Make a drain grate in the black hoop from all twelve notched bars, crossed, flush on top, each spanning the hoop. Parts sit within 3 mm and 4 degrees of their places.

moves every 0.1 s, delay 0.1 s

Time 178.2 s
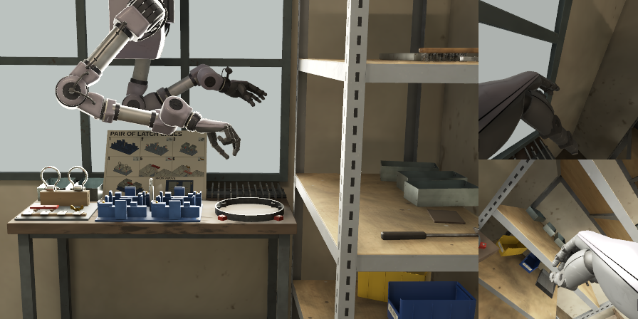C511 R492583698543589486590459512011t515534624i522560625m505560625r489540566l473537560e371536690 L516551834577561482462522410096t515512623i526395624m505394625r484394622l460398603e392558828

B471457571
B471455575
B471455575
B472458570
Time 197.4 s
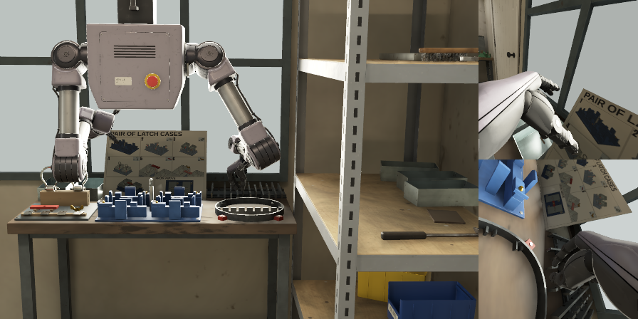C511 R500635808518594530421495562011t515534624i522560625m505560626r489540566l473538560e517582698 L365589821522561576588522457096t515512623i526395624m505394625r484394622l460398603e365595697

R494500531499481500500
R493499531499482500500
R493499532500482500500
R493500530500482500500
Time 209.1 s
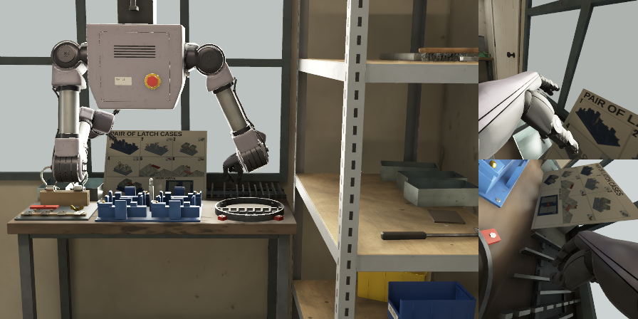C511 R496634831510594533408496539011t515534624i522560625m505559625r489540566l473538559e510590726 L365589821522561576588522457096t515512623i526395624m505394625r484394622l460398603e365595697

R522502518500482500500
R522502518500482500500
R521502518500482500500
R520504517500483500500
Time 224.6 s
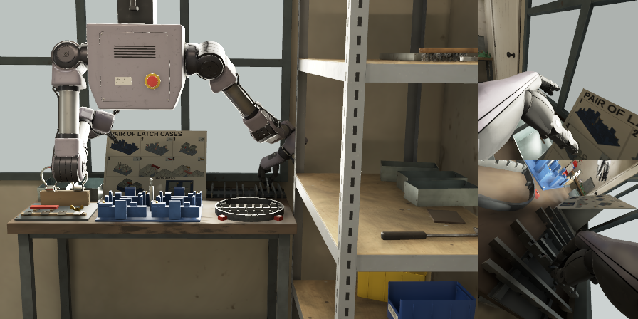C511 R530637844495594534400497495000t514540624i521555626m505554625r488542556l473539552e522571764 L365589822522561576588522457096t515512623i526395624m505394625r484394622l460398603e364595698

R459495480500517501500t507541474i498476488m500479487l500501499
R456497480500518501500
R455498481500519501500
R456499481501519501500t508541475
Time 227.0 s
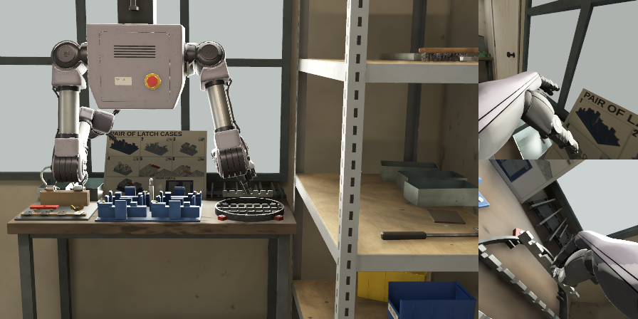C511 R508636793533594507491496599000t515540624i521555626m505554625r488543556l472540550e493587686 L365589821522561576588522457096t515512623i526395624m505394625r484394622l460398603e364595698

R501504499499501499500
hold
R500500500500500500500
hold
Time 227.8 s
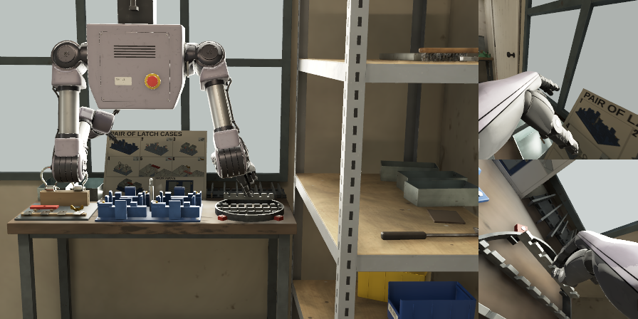C511 R509639792534594506493496600000t515541624i521555626m505554625r488543556l472540550e492587685 L365589821522561576588522457096t515512623i526395624m505394625r484394622l460398603e364595698

R501505501
R499505504
R499504506
R500503505
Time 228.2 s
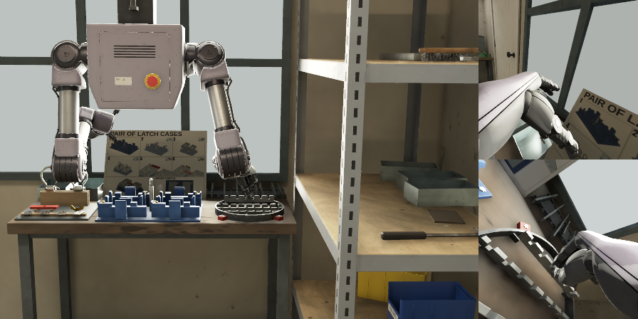C511 R509641793534594507490496599000t515541624i521555626m505554625r488543556l472540550e493587686 L365589821522561576588522457096t515512623i526395624m505394625r484394622l460398603e364595698

R500503504
R500506502
R500507501
R500508500
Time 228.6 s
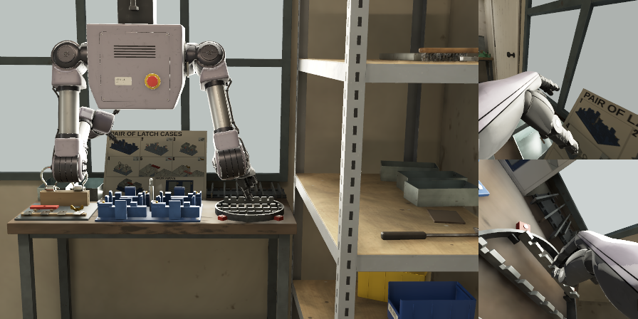C511 R509643795534594507490496599000t515541624i521555626m505554625r488543556l472540550e492588687 L365589821522561576588522457096t515512623i526395624m505394625r484394622l460398603e364595698

R500507500
R500505500
R500503500
R500501500
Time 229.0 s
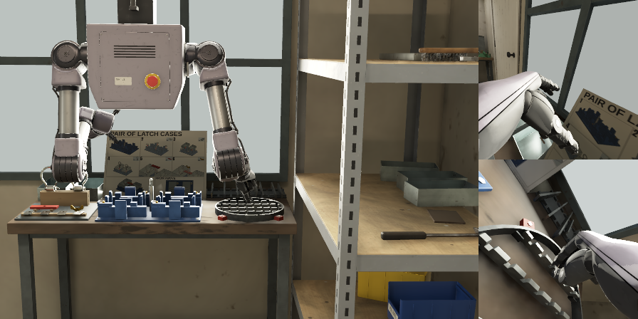C511 R509646795534594507491496599000t515541624i521555626m505554625r488543556l472540550e491589688 L365589821522561576588522457096t515512623i526395624m505394625r484394622l460398603e364595698

hold
hold
R500501500t504522490i499487494m500489494
Rt501500500i500499500m500499500
Rt500499500i500501500m500501500
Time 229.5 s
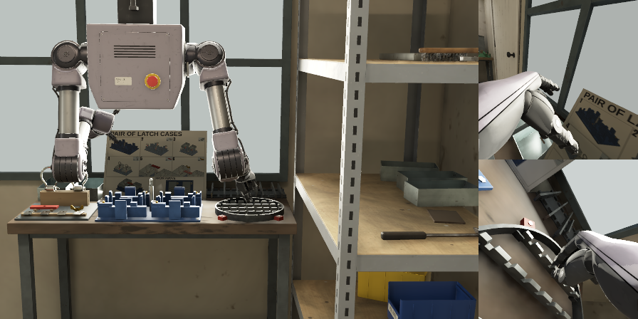C511 R509646795534594508490495599000t515540624i521555626m505554625r488543556l472540550e491589688 L365589821522561576588522457096t515512623i526395624m505394625r484394622l460398603e364595698

hold
Rt500500499i500501500m500501500
Ri500501500
Rt500497500i500504500m500504500
Rt500497500i500504499m500504499
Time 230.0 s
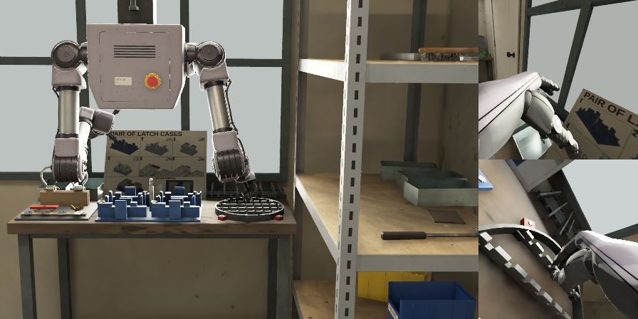C511 R509647795534594507490496599005t515538624i521558626m505557626r488543556l472540550e491589688 L365589821522561576588522457096t515512623i526395624m505394625r484394622l460398603e364595698

Rr500500501l500500501
Ri500501500m500501500r500499505l500499504
R500499500i500499500r500497506l500499505
R500497500r500498507l500499504
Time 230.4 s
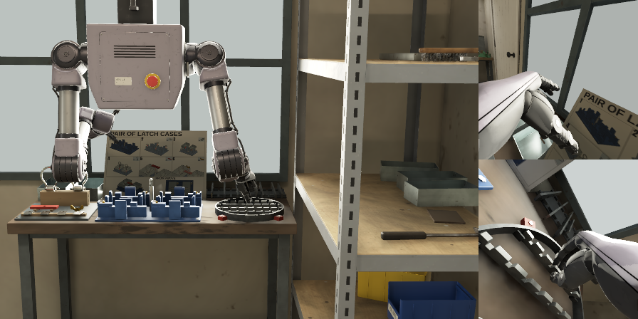C511 R509647795534594507491496599011t515535624i522561625m505560625r488542557l472540552e491589688 L365589821522561576588522457096t515512623i526395624m505394625r484394622l460398603e364595698

R500493500t500499501m500499500r500499505l500499504
R500486500l500499504
R502479504501502502500r500500502l500499503
R504473510503507504500
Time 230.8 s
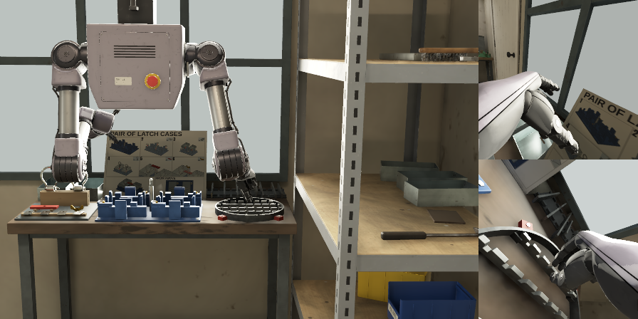C511 R509644795534594507490496599011t515534624i522560625m505560625r489540565l473538558e491588687 L365589821522561576588522457096t515512623i526395624m505394625r484394622l460398603e364595698

R506476516505512506500
R507487520507515508500
R507496521507516508500
R508499521507516508500
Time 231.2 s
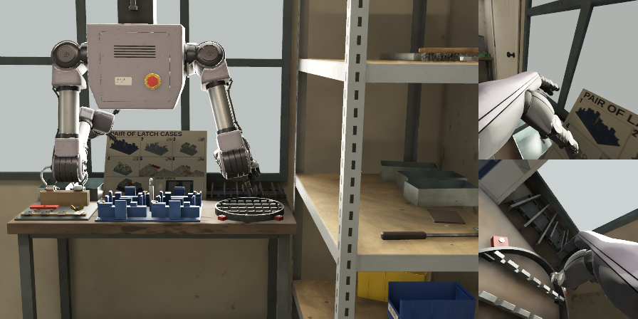C511 R511635801527596509506488599011t515534625i522560625m505560625r489540566l473538559e495589691 L365589821522561576588522457096t515512623i526395624m505394625r484394622l460398603e364595698

R507500521508516508500
R508500521508516508500
R507500520507516508500
R508500521507516508500
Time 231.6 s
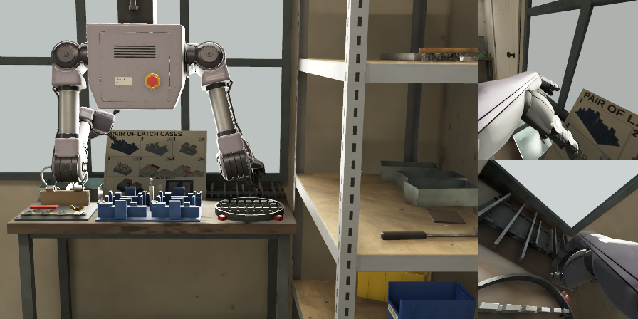C511 R514635810518597515531480593011t515534625i522560625m505560625r489540566l473538559e495592698 L365589821522561576588522457096t515512623i526395624m505394625r484394622l460398603e364595697

R507500521508516508500
R507500521508516508500
R507500520507516508500
R507501520507516508500
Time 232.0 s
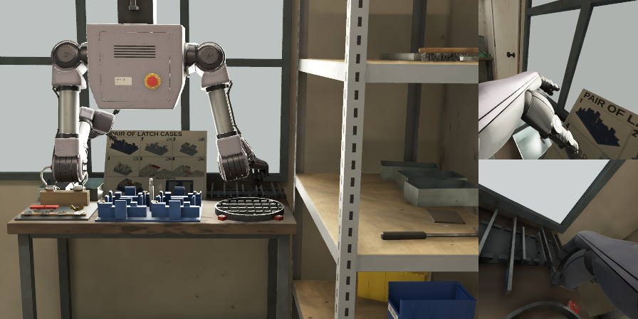C511 R517635819511597522554476580011t515534625i522560625m505560625r489540566l473538559e494594707 L365589821522561576588522457096t515512623i526395624m505394625r484394622l460398603e364595697

R507501520508516508500
R507501520508516508500
R507500521507516508500
R507500521507516508500
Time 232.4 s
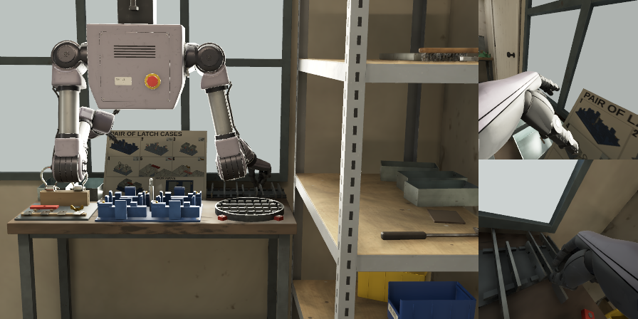C511 R520635827505595531574476562011t515534625i522560625m505560625r489540566l473538559e492596715 L365589821522561576588522457096t515512623i526395624m505394625r484394622l460398603e365595697

R507500520507515508500
R507500520508516508500
R507500520508516508500
R506501520507516508500
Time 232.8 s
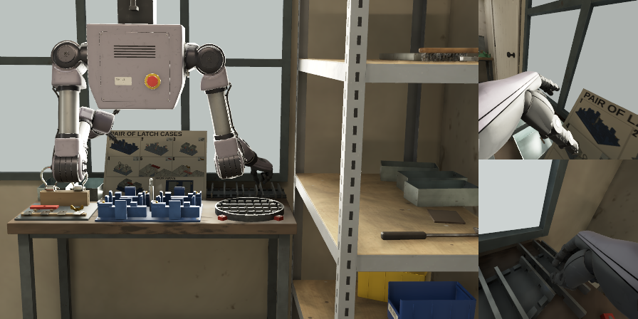C511 R523635837502591540589480541011t515534625i522560625m505560625r489540566l473538559e491596726 L365589821522561576588522457096t515512623i526395624m505394625r484394622l460398603e365595697

R506501520507516508500
R506501520507515508500
R506502517506513507500
R505504513505511505500
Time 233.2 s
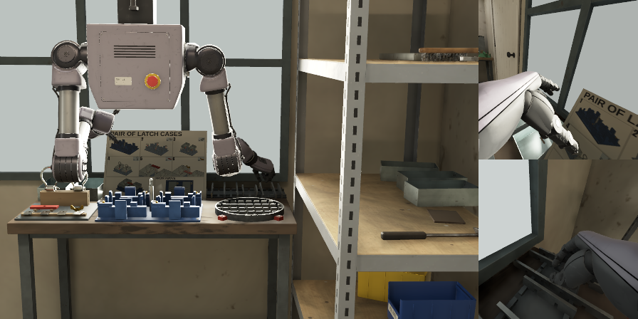C511 R525635846502587550598488517011t515534625i522560625m505560625r489540566l473538559e489595736 L365589821522561576588522457096t515512623i526395624m505394625r484394622l460398603e365595697

R503505510504508504500
R501507506502505502500
R501506502501502501500
R500504500
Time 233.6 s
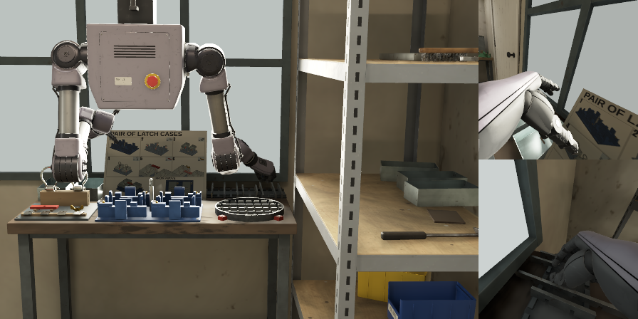C511 R527637850503584554600494504011t515534625i522560625m505560625r489540566l473538559e487594742 L365589821522561576588522457096t515512623i526395624m505394625r484394622l460398603e364595697

hold
hold
hold
B500504499
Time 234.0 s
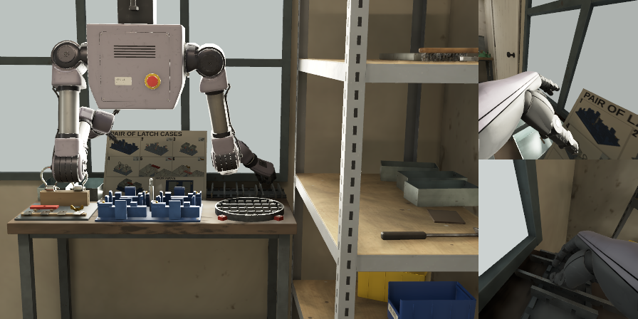C511 R527638850503584555600494504011t515534625i522560625m505560625r489540566l473538559e487594743 L365589821522561576588522457096t515512623i526395624m505394625r484394622l460398603e364595698

B498516498
B497532496
B495546494
B495550494
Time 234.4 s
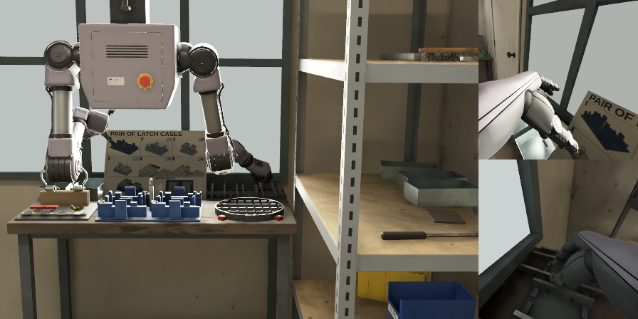C511 R520638848503584555600494503011t515534625i522560625m505560625r489540566l473538559e482594741 L358589821522561576587522457096t515512623i526395624m505394625r484394622l460398603e358595697

B495545494
B497532496
B499515498
hold
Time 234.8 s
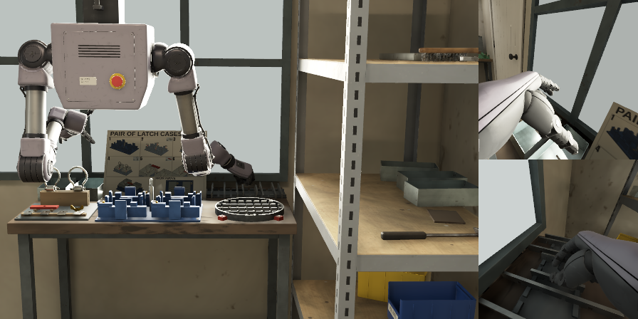C511 R504638844504584555600494502011t515534625i522560625m505560625r489540566l473538559e463594738 L341589819524561575587522455096t515512623i526395624m505394625r484394622l460398603e339595695

hold
hold
hold
hold
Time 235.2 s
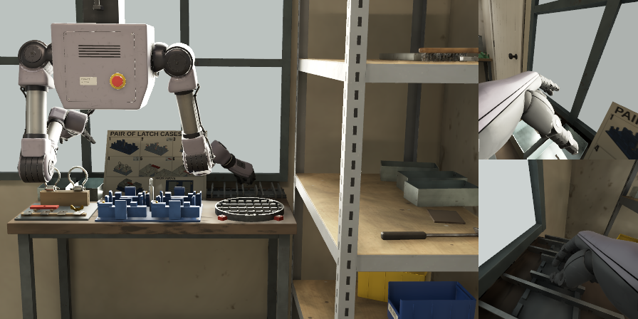C511 R505638845504584555600494502011t515534625i522560625m505560625r489540566l473538559e463594738 L342589819524561575587522455096t515512623i526395624m505394625r484394622l460398603e339595696

hold
hold
hold
R499506500
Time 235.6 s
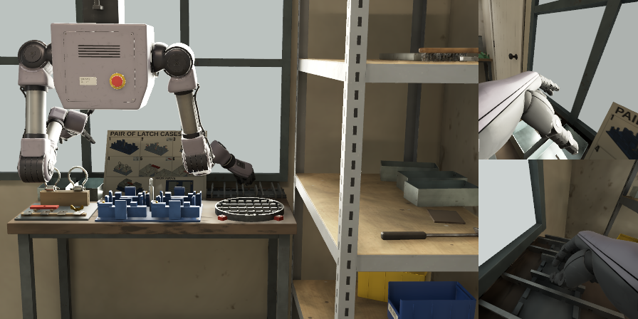C511 R505638845504584555600494502011t515534625i522560625m505560625r489540566l473538559e463594738 L342589819524561575587522455096t515512623i526395624m505394625r484394622l460398603e339595696

R499511501
R499514501
R499514501
R499510500
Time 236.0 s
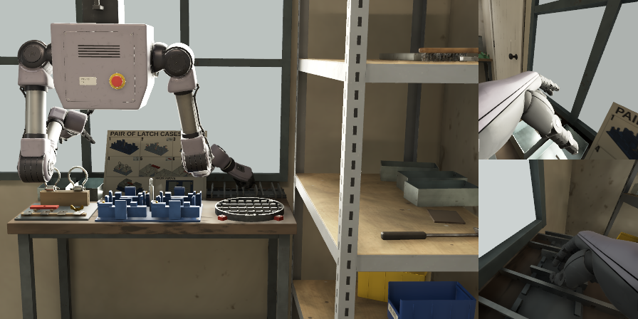C511 R505643845504584555600494502011t515534625i522560625m505560625r489540566l473538559e462594739 L342589819524561575587522455096t515512623i526395624m505394625r484394622l460398603e339595696

R500506500
R500504500
hold
hold
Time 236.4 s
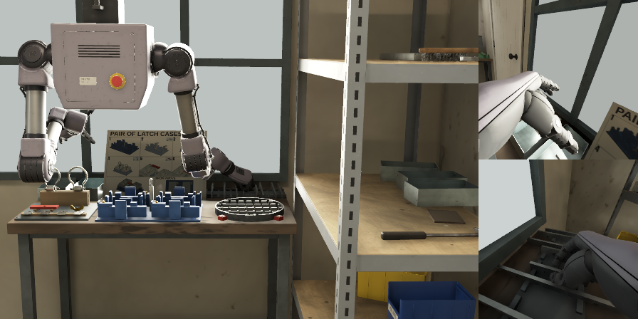C511 R504645845504584555600494502011t515534625i522560625m505560625r489540566l473538559e462594739 L342589819524561575587522455096t515512623i526395624m505394625r484394622l460398603e339595696

Rt500502500i500499500m500499500
Rt500506500i500496500m500495500
Ri500496500
Rt500506500i500495500m500495500
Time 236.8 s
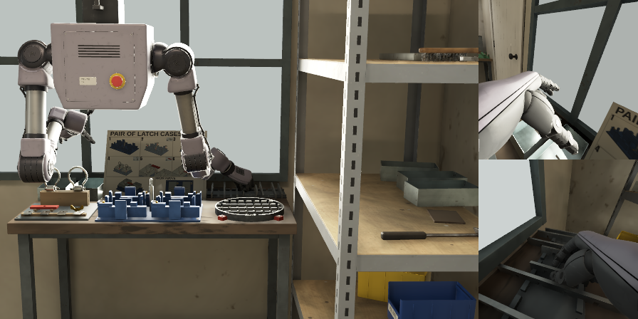C511 R504645845504584555600494502005t515537625i521558625m505557625r489540566l473538559e462594739 L342589819524561575587522455096t515512623i526395624m505394625r484394622l460398603e339595696

Rt500502499i500498500m500499500
Rt502518493i499492497m500492496r500500499l500500499
Rt505534483i499484493m500485491r500500497l500500497
Rt507544473i498478489m500479487
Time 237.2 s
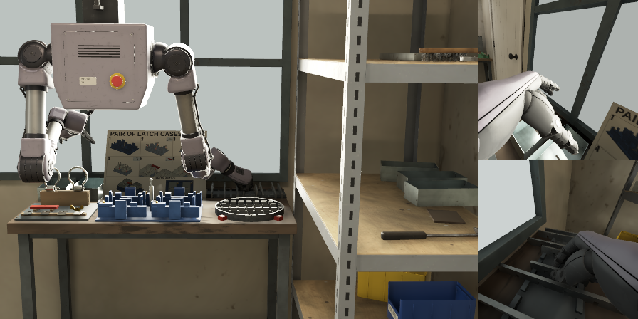C511 R504645845504584555600494502001t515539624i521556625m505555625r489540565l473538559e462594739 L342589819524561575587522455096t515512623i526395624m505394625r484394622l460398603e339595696

R500498500t507542474r500500497l500500498
R500493500i498478489m500479487r500500497l500500498
R500487500l500500498
R500479498r500500497l500500498
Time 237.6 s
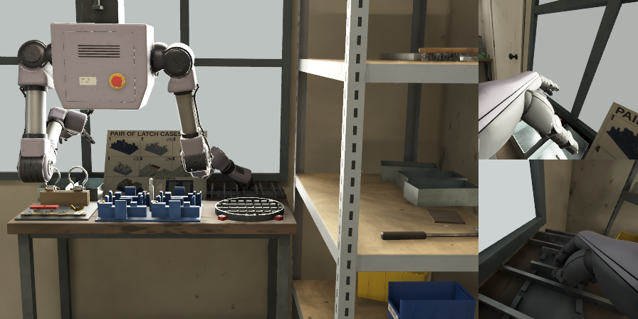C511 R504644845504584555600494502000t514541624i521556625m505555625r489540561l473538555e462594739 L342589819524561575587522455096t515512623i526395624m505394625r484394622l460398603e339595696

R499474494
R495478480r500501497l500501498
R490487464
R487496452
